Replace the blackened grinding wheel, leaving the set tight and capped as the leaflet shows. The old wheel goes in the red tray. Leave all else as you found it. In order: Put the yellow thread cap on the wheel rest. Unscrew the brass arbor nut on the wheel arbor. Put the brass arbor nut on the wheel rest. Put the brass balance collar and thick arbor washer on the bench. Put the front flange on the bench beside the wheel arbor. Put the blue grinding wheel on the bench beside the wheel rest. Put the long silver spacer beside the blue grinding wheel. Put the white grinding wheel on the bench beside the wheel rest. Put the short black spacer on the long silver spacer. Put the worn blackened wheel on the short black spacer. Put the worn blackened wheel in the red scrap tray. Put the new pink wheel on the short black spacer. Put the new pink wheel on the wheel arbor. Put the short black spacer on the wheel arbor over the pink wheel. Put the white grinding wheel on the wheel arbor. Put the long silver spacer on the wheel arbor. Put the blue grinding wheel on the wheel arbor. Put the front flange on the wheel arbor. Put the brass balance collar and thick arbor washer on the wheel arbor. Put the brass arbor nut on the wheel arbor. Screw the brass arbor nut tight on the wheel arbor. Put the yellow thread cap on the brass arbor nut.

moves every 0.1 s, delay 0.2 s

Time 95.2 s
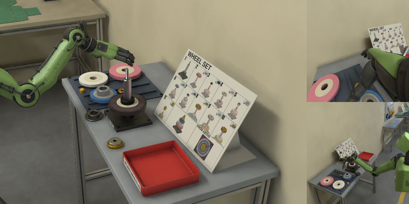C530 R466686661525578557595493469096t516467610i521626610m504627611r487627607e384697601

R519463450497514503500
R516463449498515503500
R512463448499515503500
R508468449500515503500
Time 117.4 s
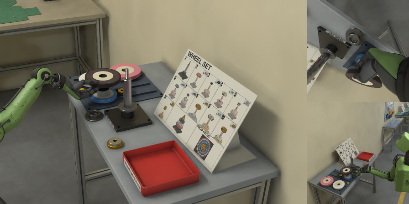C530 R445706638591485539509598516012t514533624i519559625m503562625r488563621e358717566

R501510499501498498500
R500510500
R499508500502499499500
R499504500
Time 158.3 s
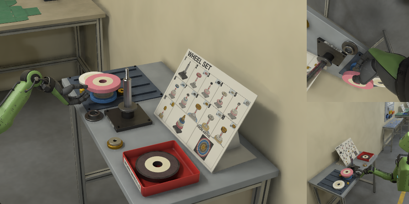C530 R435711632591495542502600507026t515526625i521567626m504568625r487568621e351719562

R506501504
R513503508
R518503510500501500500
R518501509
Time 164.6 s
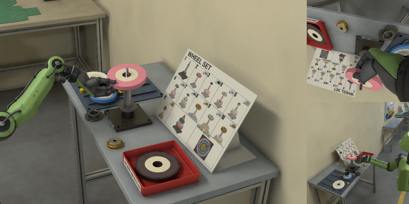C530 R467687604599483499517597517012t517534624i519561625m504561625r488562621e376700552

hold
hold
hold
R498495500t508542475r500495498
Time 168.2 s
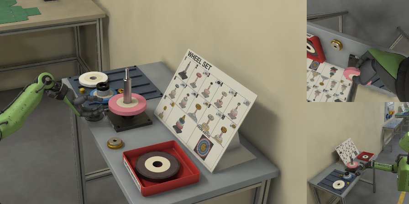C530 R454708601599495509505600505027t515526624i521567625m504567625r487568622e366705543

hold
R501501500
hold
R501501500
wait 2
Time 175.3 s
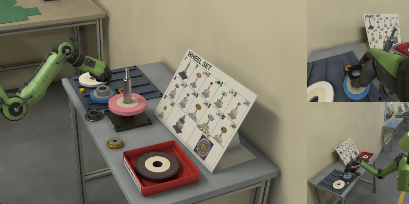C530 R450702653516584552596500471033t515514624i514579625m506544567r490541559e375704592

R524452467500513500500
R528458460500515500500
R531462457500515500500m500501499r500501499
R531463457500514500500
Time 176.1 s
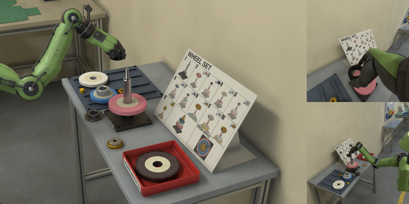C530 R470666627531584545582500442033t515514624i514579625m506545563r490543555e395680587

R509538486500506500500
R503541495
R499535499500501499500
R498525500
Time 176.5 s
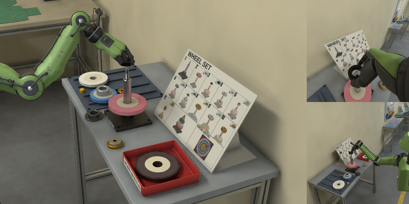C530 R478670616536584541574501433033t515514624i514579625m506545563r490543555e396679581

R498513500500500500500
R499505500
hold
hold
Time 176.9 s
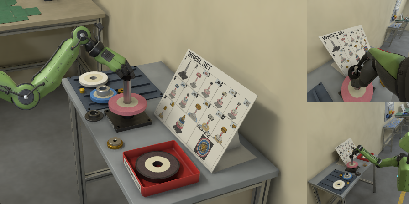C530 R478682616537584540573500432033t515514624i514579625m506545563r490543555e393685577

hold
hold
hold
R499498501
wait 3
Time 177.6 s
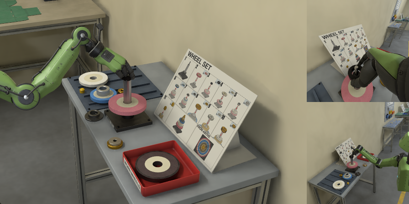C530 R478682616537584540573500432033t515514624i514579625m506545563r490543555e393685577

R499500499501500499500
R499502499501501497500
R500504499
R500505499501500498500
R500506500
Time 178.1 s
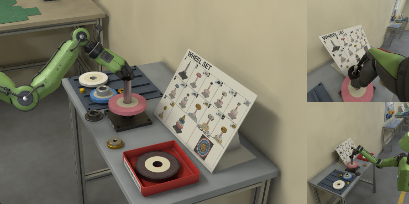C530 R478683616539583541573499432033t515514624i514579625m506545563r490543555e392686576

R499506500
R499503500
R499501500
hold
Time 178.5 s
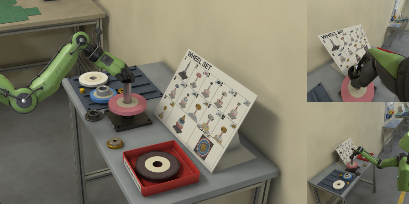C530 R478685616540582541573499432033t515514624i515579625m506545563r490543555e391688575

hold
R499508500
R499517500
R499524500
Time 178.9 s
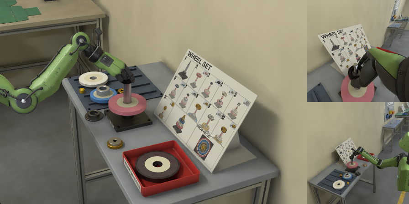C530 R478685616540582541573499432033t515514624i515579625m506545563r490543555e391688575

R499526501500499500500
R499528501500498500500
R499529500
R499527500500498500500
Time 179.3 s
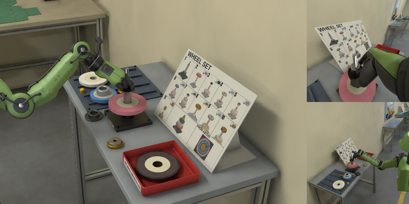C530 R478696616539582541574499432033t515514624i515579625m506545563r490543555e388692573

R499523500
R499517500500499500500
R499511500500499500500
hold
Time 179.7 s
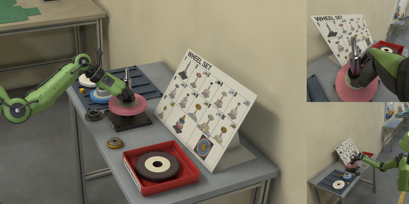C530 R478707616538582542575499434033t515514624i515579626m506545563r490543555e385696571

hold
R499499500
hold
Rt500511499i502488499
Rt500504500i501496500
Rt500499500i500501500
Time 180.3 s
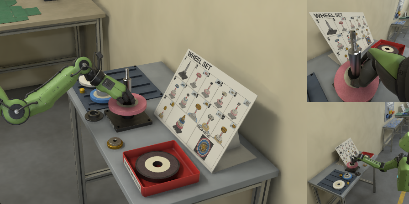C530 R478709616538582542576499434033t516514624i515579626m506545563r490543555e384697570

R500500500t500498500i499502500
Rt500497500i499503500
Rt500496500i500504500
Rt500492500i501508500m500499505r500498504
Rm500498507r500497506
Rm500499509r500498508
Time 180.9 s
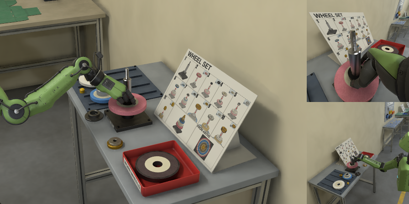C530 R478709616538582542576499434039t515510625i514583626m506545563r490543555e384697570

Rm500500506
R500498500m500501504r500500504
R500490500500501500500r500500503
R499480501
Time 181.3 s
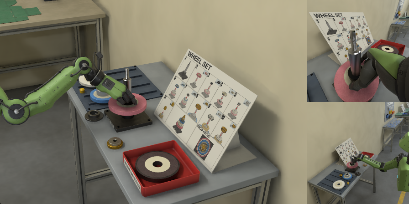C530 R478709616538582542576499434048t516504625i515590626m506543572r490541563e384697570

R499470501500502500500m500500501
R500464500500502500500
R500461500500502500500
R500461500
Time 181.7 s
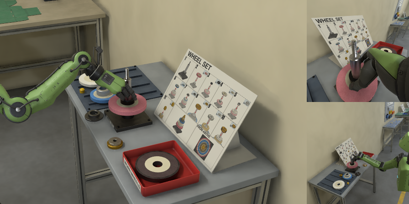C530 R478702616539582542574499433048t515503625i515590626m506544574r490540566e386695571

R500461500500501500500
R500462500
R500461500
R500461501500499500500
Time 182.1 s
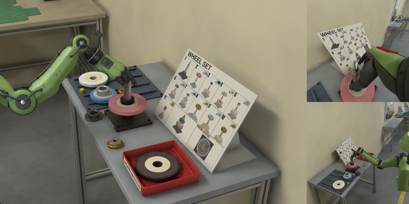C530 R478686616540582541573499432048t515503625i515590626m506544574r490541566e391688575

R500459505500497500500
R499462512500494499500
R497482528500490498500
R495507543499486498500
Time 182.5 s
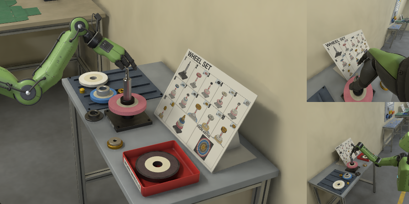C530 R478670616539582542574499433048t515503625i515590626m506544574r490541566e396680580

R493525551500485497500
R490532551501486497500
R486535549501486497500
R484535548502486497500
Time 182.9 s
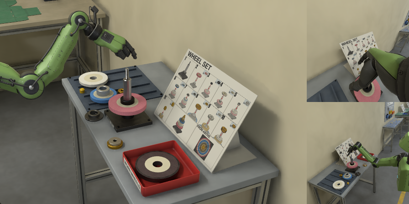C530 R476669632534581547584496447048t515503625i515590626m506544574r490541566e395681588

R481534547503487497500
R478534546503488498500
R475534545504488498500
R473533544504488498500
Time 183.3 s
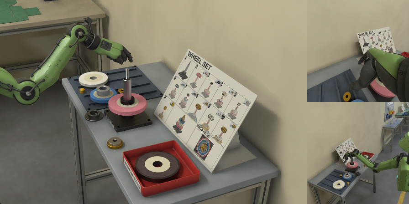C530 R470683652527579555593493464048t515503625i515590626m506544574r490541566e387691595

R470532543505488498500
R468531542506489498500
R465530541506489498500
R464528539506490498500
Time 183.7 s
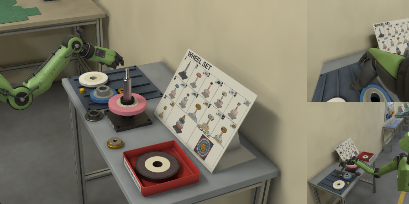C530 R459697670519575563598492480048t515503625i515590626m506544574r490541566e376700601

R463526536507491499500
R464523531507492499500
R471517524505494499500
R480511516504496499500
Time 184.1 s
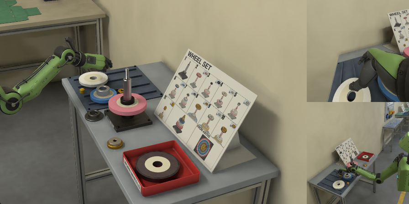C530 R444708686511569572599491493048t515503625i515590626m506544574r490541566e364707606

R490505508
hold
R499500501
hold
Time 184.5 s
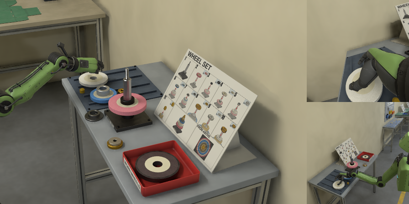C530 R435713693508564576599490499048t515503625i515590626m506544574r490541566e357711608

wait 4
R500500500
hold
hold
Rt500499500i500502499m500500501
Rt500490499i501513496m499503511r500500506
Rt497475494i503527490m498527534r499507526
Rt498468488i505533486m498565538r497546547
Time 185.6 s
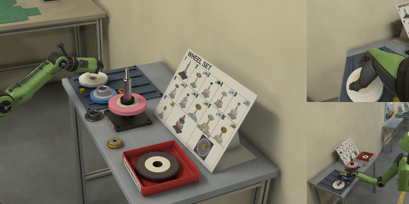C530 R435713694507564576599490499049t515503625i515591625m506544575r490540566e357711608

Rt500471483i505527485m499578521r492579535
Rm500557501r496574513
R500500500m500526493r502543494
Rm500510495r504518492
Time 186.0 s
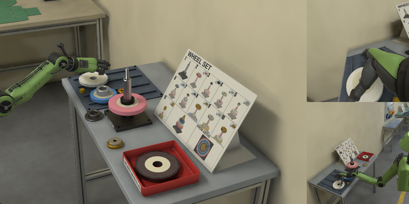C530 R435714694507564576599490499096t514468611i521626610m504613615r483598616e357711608

Rr503511494
R500505500t500501501i500499501m500501500r502504499
R501513500t500504503i500497502m500498502
R501520500t500501501i500499501m500501500
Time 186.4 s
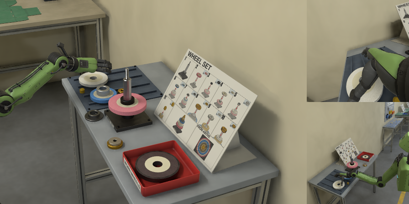C530 R435714694507564576599490499096t515464607i521630607m504629608r487629606e357711608

R501524500t500504503i500497502m500499500
R500523500t500500501i500501500
R500518500t500504503i500498501m500498501
R500511500t500507504i500496502m500497502
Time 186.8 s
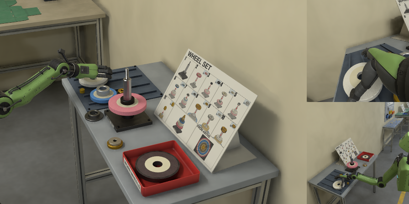C530 R436722694507564576599490499096t515467609i521627609m504628609r488628607e356712607

Rt500499499i500499501m500500501
hold
Rt499496497
Rt499497498
